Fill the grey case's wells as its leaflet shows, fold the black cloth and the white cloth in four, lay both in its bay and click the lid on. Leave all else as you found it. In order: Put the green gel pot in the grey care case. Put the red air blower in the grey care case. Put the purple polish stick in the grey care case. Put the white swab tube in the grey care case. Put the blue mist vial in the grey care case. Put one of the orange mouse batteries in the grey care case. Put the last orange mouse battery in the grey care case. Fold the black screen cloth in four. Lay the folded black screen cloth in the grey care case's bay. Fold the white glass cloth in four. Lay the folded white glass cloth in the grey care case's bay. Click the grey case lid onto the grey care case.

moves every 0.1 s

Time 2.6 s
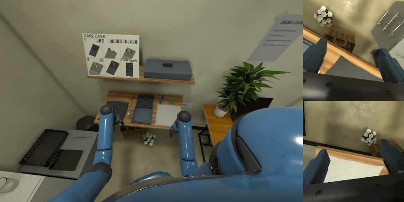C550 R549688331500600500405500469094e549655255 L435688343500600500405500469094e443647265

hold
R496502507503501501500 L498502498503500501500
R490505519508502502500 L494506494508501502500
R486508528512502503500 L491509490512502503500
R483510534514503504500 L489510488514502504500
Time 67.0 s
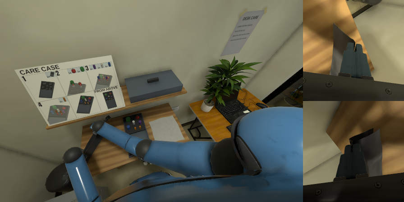C550 R397692343453582533580555477003e495633288 L383692291457590512414456525003e452655219

R500509501502493501500 L514510497500492501500
R516520496499497499500 L521519495
R527528494496498497500 L527527493500500500500
R532531494496498496500 L531531493
R533533494496498496500 L532533494
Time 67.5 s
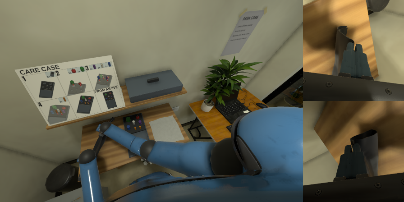C550 R405703341453584526584552483003e501637287 L395704289455589509413455518003e453653211

R532533494495498496500 L532532494
R532531494495498496500 L532531493
R531530494495498495500 L532530493
R526524495496499496500 L527524494
R519516496497499497511 L520517495500500500511
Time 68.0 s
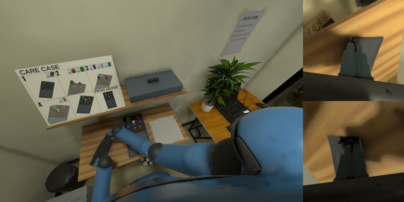C550 R422720338459590517588544481003e510642286 L412720285455589509413454518003e450652202

R511509498 L511509497
hold
hold
R500500499
hold
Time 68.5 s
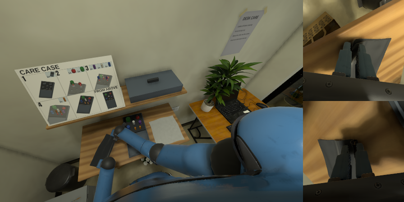C550 R425722337460590515589542481014e511643286 L414722284455589509413454518014e449652202

R501497499 L501498500
R506485499500501500500 L504486500500501499500
R511475496499504499540 L505474501500504498540
R513478491496511497540 L494477508501514496540
R512487486492519496540 L482487515501523493530
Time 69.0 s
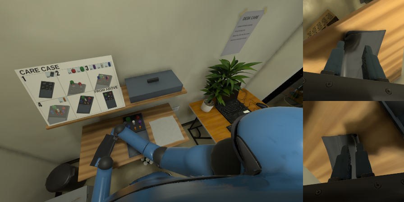C550 R429714335463592516588540473014e516646282 L414714286460590514414457527042e450651200

R508494484491523496540 L477493519501527491500
R504497484490524497540 L477495522500528491500
R501498483490524498533 L479497523499528492500
R499498483490524499500 L483498523498528492500
R496499482489524500500 L486499522497528492500
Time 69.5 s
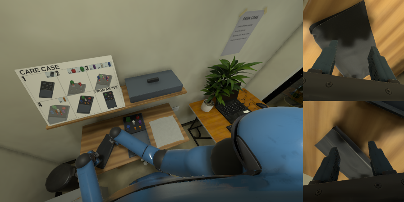C550 R431712325474596513567527430054e516647279 L403712298487595527433472569058e454654215

R494500482489524501500 L489500521497528492500
R491501482490525503500 L492501521496528492500
R489501484490525504500 L495501520495528493500
R487502485490525505500 L497502518494527494500
R485503487491526506500 L499504516493527494500
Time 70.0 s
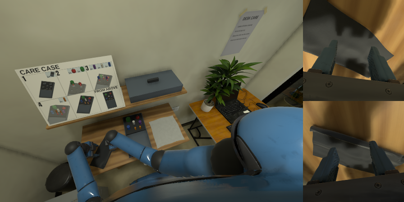C550 R426712316473596506524513404058e513646278 L399713309514597518476486596058e440654236

R484504489492526507500 L501504515492527494500
R483504490492525507500 L501503513492526495500
R485503493494521506500 L502502509494522497500
R489502496496515505500 L502502505495516498500
R494501497498508503500 L502501502497508499500
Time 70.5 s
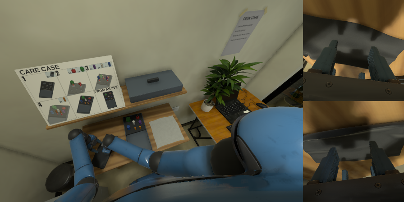C550 R418715312465593507482501402058e511645276 L400715315525597495519500598058e429650252

hold
R500499500 L500499499
hold
hold
hold
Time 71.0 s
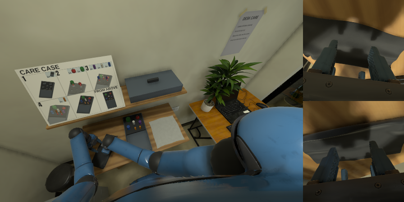C550 R417715312464593508480500402058e511645277 L400715315525597494520500598058e429650253

R500510500500501500500 L501510500500501500500
R500520499500503500500 L502520500500503500500
R500521499 L502521500
R499517500 L501517500
R499511500 L500512500
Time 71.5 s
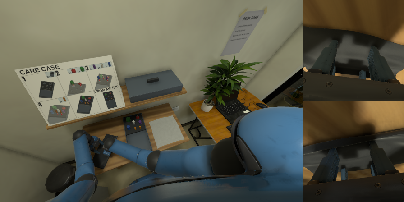C550 R417724311464593509477500403058e508644277 L400724315525596493523500597058e428649254

R500506500 L500507500
R501503499
hold
hold
R501503500500500500490 L500503500500500500490
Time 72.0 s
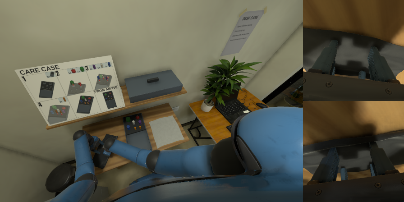C550 R416724312464593509477500403058e507643278 L400724316525597494523500597058e428649255

R501503500500500500490 L500503499500500500490
R501503500500500500490 L500503499500500500490
hold
R501503500500500499490 L501503500500500500490
R501504500500500499490 L501503500500500499490
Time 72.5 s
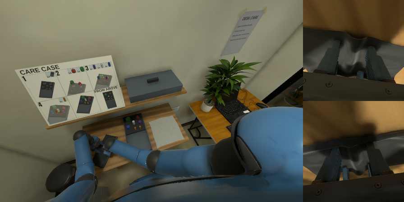C550 R416724312463593509477500403048e507644278 L400724316524597494523500597048e428649254

R501503500500500499490 L500503500499500499490
R501503500500500499490
R501503500500500500490 L500503500500500500490
R501503500500500500490 L500503499500500500490
R501503500500500499490 L501503499500500500490
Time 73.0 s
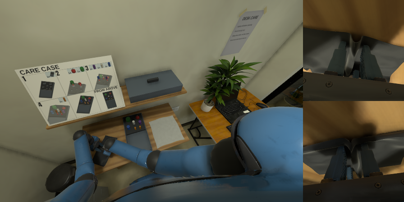C550 R416724312463593509477500403023e507644278 L400724316525597494523500597022e428649255

R501503500500500499490 L501503499500500500490
R501503500500500500490 L500503499500500500490
R501503500500500500490 L500503499499500499490
R501503500500500499494 L500503499499500499494
R501504500499500499495
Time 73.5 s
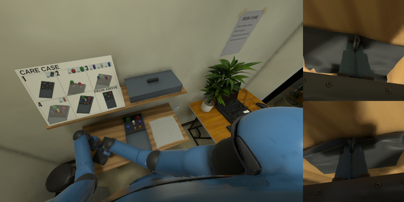C550 R416724312463593509477501403003e507644278 L400724316525597494524500597005e428649255

hold
hold
hold
L500503500500500500490
hold
hold
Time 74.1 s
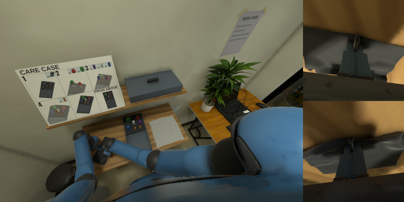C550 R416724312463593509477500403003e507644278 L400724316525597494524500597004e428649255

hold
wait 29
R501486500503500499500 L500486500502500499500
R502468500505500498500 L501468500505499499500
R506456502508499498500 L505455501508498498500
R512452503510497497500 L512451502509497497500
